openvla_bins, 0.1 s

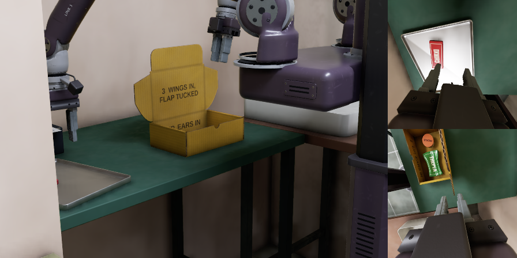R 79 -221 1680, -16 98 9, -69 -18 71, 26. L -318 22 1277, 2 97 25, 82 -16 55, 56. Base. Camera 443, -1 -97 -26

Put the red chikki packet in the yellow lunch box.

128 128 128 128 128 128 70 120 142 126 127 122 126 151 128 128 128
